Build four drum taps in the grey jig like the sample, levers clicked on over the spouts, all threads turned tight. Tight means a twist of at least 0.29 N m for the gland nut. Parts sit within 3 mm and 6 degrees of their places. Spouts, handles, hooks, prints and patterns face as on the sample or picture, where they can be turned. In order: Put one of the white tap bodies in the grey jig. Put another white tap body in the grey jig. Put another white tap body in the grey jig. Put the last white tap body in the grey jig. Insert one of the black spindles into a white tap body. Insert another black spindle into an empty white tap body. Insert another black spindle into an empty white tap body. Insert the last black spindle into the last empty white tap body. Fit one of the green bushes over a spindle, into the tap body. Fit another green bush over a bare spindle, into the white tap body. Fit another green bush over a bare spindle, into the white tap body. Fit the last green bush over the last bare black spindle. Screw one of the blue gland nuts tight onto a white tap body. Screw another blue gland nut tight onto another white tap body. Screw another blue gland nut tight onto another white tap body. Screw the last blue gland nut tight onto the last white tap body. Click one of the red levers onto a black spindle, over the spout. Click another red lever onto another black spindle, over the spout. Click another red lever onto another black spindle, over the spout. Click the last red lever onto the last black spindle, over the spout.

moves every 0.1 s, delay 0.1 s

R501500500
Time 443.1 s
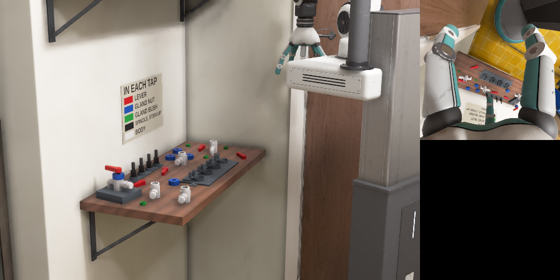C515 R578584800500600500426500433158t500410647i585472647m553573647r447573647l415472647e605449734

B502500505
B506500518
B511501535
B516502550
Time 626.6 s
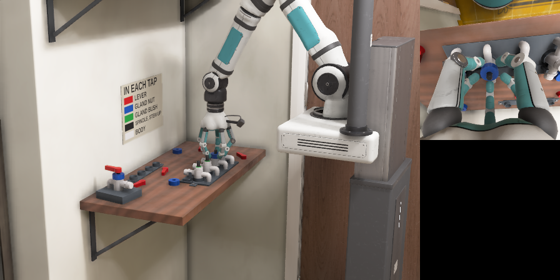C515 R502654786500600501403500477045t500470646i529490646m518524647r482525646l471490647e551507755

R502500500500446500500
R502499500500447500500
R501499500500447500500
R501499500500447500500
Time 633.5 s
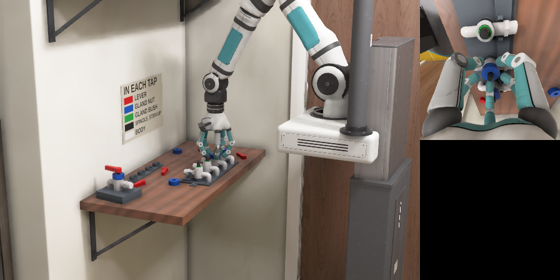C515 R502654786500600501487499599045t500470647i530491646m518524647r482524647l470490647e551508755

R502501500500500500500t500506500m497496500r503496500
R501500500500502500500t500506500i495501500m497496500r503496500l505502500
R501499500500504500500t500506500i495502500m497496500r503496500l505501500
R501499500500508500500t500501500i495502500m498498500r503496500l505501500
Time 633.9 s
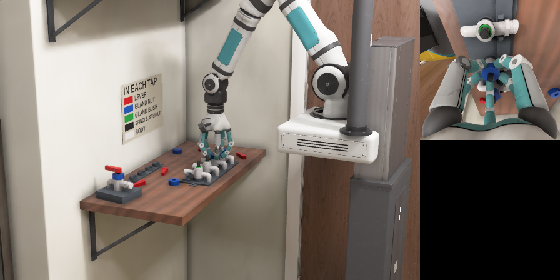C515 R502655786500600501488499599034t500476647i525492647m515521647r485520647l476492647e550508755

R501500500500522500500t500500499i500501500m500499499r501499500l505501500
R501500500500534500500i500500499l503501500
R501500500500535501500t500507497i494504497m495495497r503494497l505501497
R501500501500532501500t500508498i491504497m493494497r504493497l505501497
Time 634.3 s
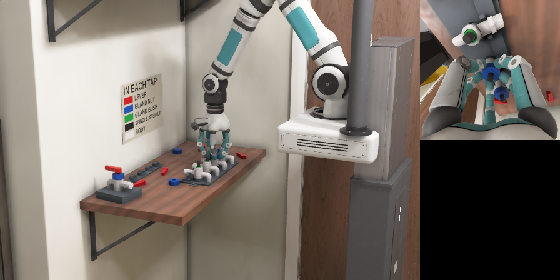C515 R502655785501600501523499597034t500476647i525491647m517520647r486520647l479494647e550508755

R501500501500533500500i493504498r503495498l504499498
R501500501500533500500i493506497r502495498l505497498
R502500501500522500500i494509496r501493497l507495497
Rt500508496i495511496m491496497r499490496l508497497
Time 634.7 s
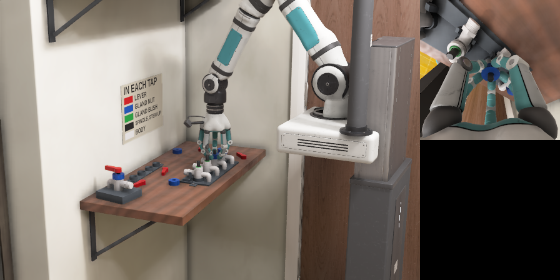C515 R502655785500600501564499577031t500477648i522488647m517518647r490521647l479494647e550508755

hold
Rm489497497r498489497
Rt500507497
R502500502500501500500t500509497i493513496m487494495r504490496l508499497
R502501502500502500500t500513494i487516492m483489491r508485492l514502493
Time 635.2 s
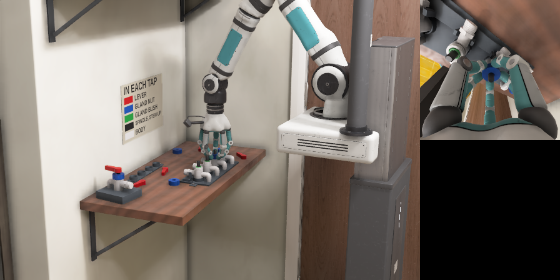C515 R502655785500600500566499575031t500478647i522488647m517518647r486518647l480493646e550508755

R502502502500504500500t500517491i482518488m479485487r512482488l519503489
R502502502500508500500t500517491i482519488r512482488
R502501502500513500500i483519488m479485487
R502501502500517500500i483520488r512481488
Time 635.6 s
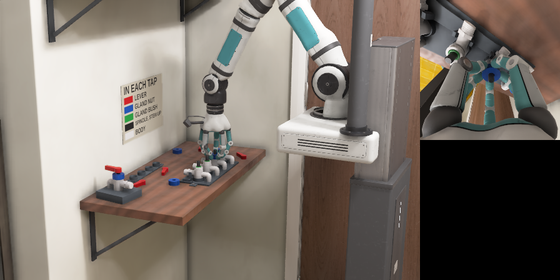C515 R502655785500600500570499572030t500479647i521488646m517518647r487518646l481493645e550508755

R502501502500520500500m479486487l519501491
R502501502500520500500
R502501502500518500500i484522488m477486487l519500491
R503501502500512500500m476487487r510480488l520498490
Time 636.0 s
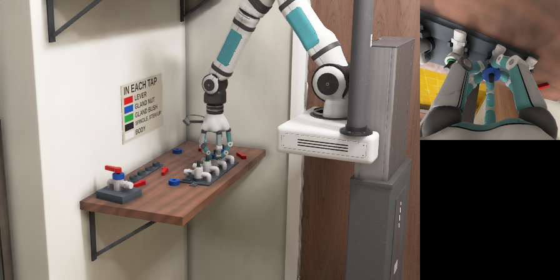C515 R501655785500600500585500552030t500479647i521488646m518517647r488519646l480495646e550508755

hold
Ri484518488m475490487r509479488l522496489
hold
R503501502500500500500t500513494i486510491m482490490r507484491l516501492
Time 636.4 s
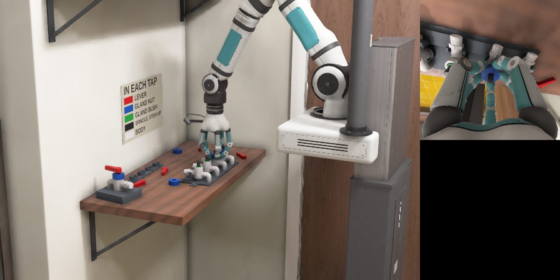C515 R501655785500600500590500544029t500478647i522492646m518516647r488519646l479496646e550508755

R503500502500489500500t500504498i496505498m494497498r502494498l506499498
R503499501500478500500t500499500i501500500m501500500r501500500l501500500
R503499501500483500500m501501500r501501500l500500499
R502500501i501499500l500501500
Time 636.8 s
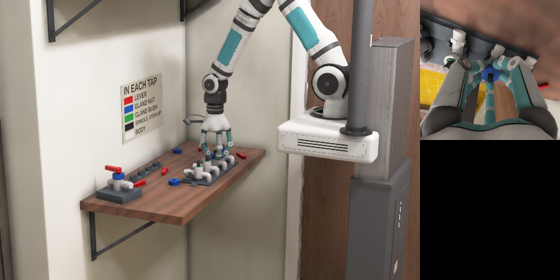C515 R502655785500600500581500559032t500477648i523492647m518517647r486519647l478495647e550508755

Rt500500499m500501499r500501499l499500499
Rt500498500i502499500m501502500r499503500l497499500
Rt500493499i506498499m502506499r496506499l493497499
Rt500490499i508498500m502508500r495506500l492496500
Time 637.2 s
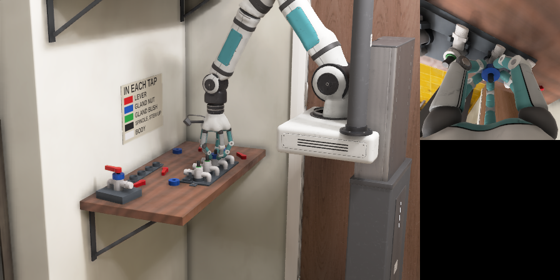C515 R502655786500600500578500563035t500476647i524491647m519518647r486521647l477495646e550508755

Rt500494499i505499500m500506500r496503500l495497500
Rt500498500i502501500m499503500l498498501
Rt500501500m498501500
R501498500
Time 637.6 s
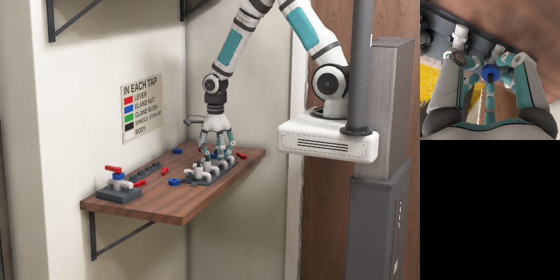C515 R502655786500600500578500563048t500468646i530490646m520525646r482526647l470491646e550508755

R500494499500502500500
R498486497500510500500
R495479494500513500500
R489478487500498500500
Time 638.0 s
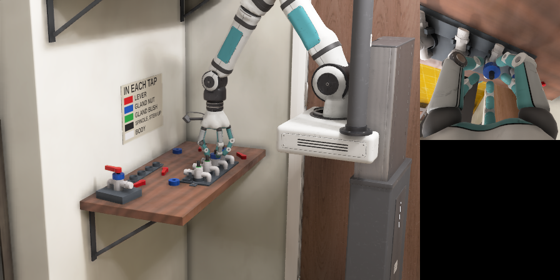C515 R501652785500600500583499555047t500468646i530491646m519526646r482526647l470491647e552507754

R484482480500478500500
R480488475500464500500
R479493474500458500500
R480496474499457500500
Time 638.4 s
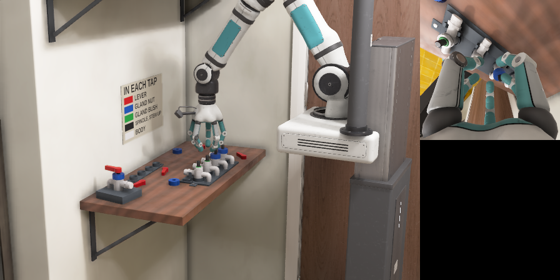C515 R493645776500600501559499581047t500468646i530491646m519526646r482526647l470491647e553504748

R480498475499456500500
R481499476499455500500
R481500477500455500500
R482500478500456500500
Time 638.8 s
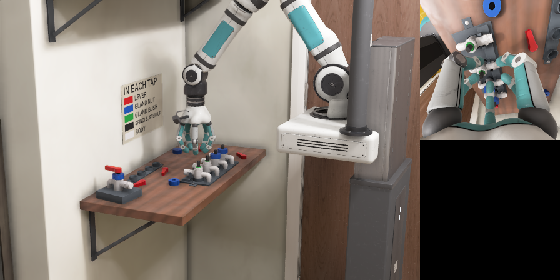C515 R484645765501600501496499600047t500468646i530491646m519526646r482526647l470491647e549505744

R482501478499456500500
R482504477499456500500
R481507477499456500500
R482511478499456500500
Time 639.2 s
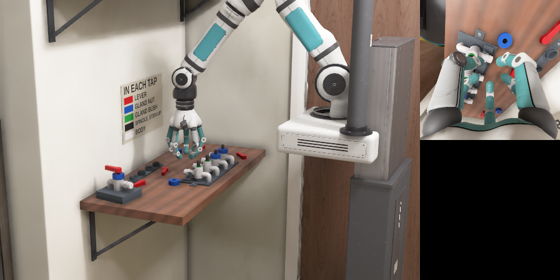C515 R476646755501600501436500576047t500468646i530491646m519526646r482526647l470491647e544508740

R484515481500458501500
R488518484500463501500
R491520487499468500500
R494518492499476500500
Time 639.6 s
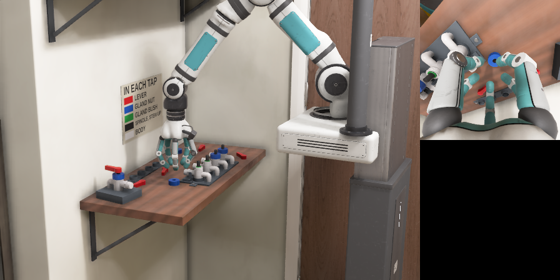C515 R469653747500600501404500528047t500468646i530491646m519526646r482526647l470491647e537513737

R498515496500483500500
R500508499500490501500
R501504500500495501500
hold
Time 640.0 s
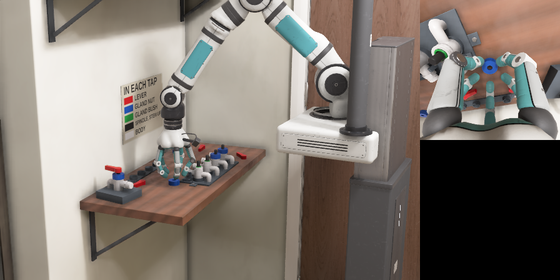C515 R467659745500600500400500505047t500468646i530491646m519526646r482526647l470491647e532517737

hold
hold
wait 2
R501503501
R501507501
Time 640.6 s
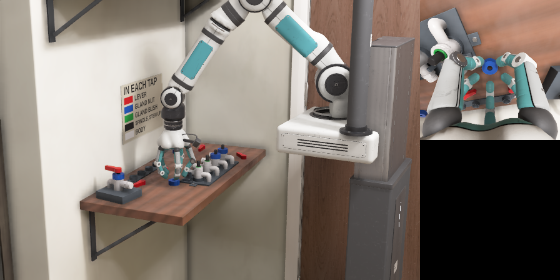C515 R468659745500600501400500504047t500468646i530491646m519526646r482526647l470491647e532517737

R501510501
R501510500
R501508500
R501505500
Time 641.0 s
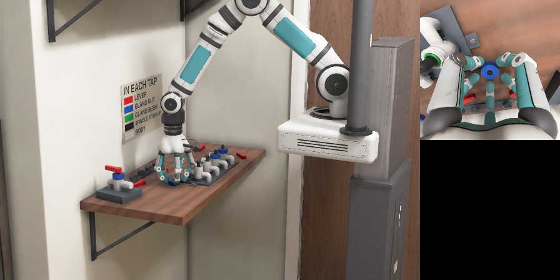C515 R467664745500600501400500505047t500468646i530491646m519526646r482526647l470491647e529520737

hold
hold
hold
R501500501t500503500i497501500m498498500r502497500l504501500
R501501501t500505500i496501500m497497500r503496500l505501500
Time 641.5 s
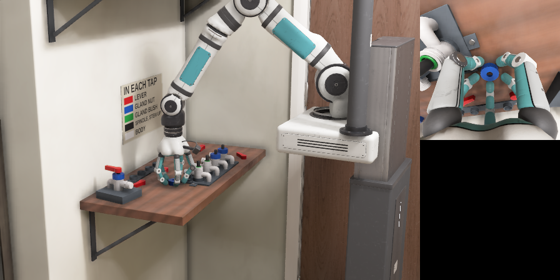C515 R467665745500600501400500505047t500468646i530491646m519526646r482526647l470491647e528521737

Ri496501500m497496500r503496500l505501500
Rt500505500i496501500m497496500r503496500l505501500
Rt500505500i496501500m498496500r503496500l505502500
Rt500505500i496501500m497496500r503495500l505502500
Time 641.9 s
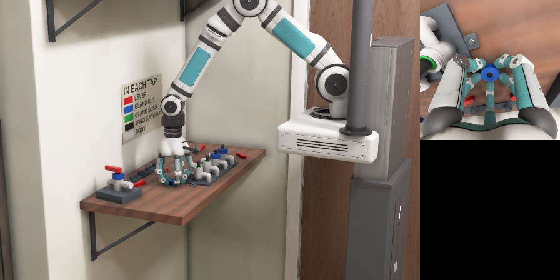C515 R467666745500600501400500505036t500474646i526492646m515522646r485521647l476492647e528521737

Rt500505500i496501500m497496500r503495500l506502500
Rt500501500i499500500m499499500r501499499l502500499
R501498500t500505497i493502496m495494496r505493495l509502495
R501496500500499500500t500510494i486504493m491488492r509488492l515505491
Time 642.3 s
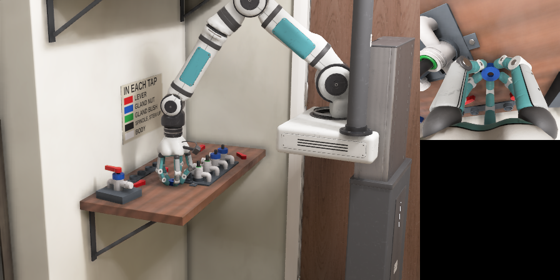C515 R467665745500600501400500505033t500476647i524492647m515521648r486519647l478493648e528521737

R502490500500490500500t500514492i482506490m488484489r511484489l519506489
R502484500500480500500i483506491m489485491r510485491
R502479501500471500500t500512494
R503478501500464500500m490485491
